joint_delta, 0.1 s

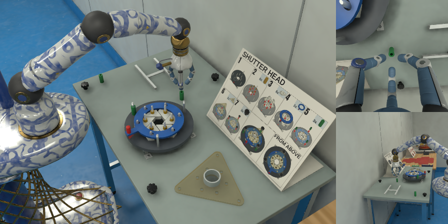R joints 15 49 34 76 -28 63 -47, 617 48 85, 0 0 -100, 36 93 1, 31, tips 0 -24 146, 21 12 146, -20 12 147. Torso joints 534. Base. Camera 278 -1025 994, 18 70 -69, 96 -29 -4

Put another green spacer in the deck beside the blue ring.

R501503498505498492501501t500500500i500500500m501500500 B500500500
